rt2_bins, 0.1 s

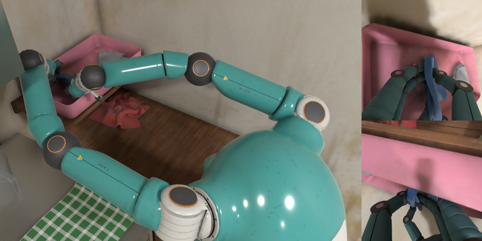R 687 157 1089, 77 -3 -64, -28 88 -37, 0, tips 0 -23 144, 12 -6 143, -12 -6 144. L 771 186 1096, 55 -39 -74, 13 -83 54, 2, tips 0 24 144, 12 4 145, -12 5 144. Base. Camera -266 534 1848, 54 -49 -68, -66 -75 2

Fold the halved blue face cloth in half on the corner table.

0 127 130 130 128 128 128 255 128 128 128 128 128 128 128 128 128 127 129 130 128 128 128 255 128 128 128 128 128 128 128 128 128 128 128 128
